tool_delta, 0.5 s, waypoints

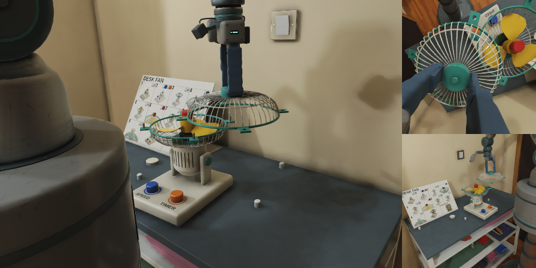R 62 142 730, 1 100 -2, -11 2 99, 49. Base. Camera 464, -1 33 94, 100 4 0

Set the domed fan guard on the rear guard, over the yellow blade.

R576611481499501495490 B501500500
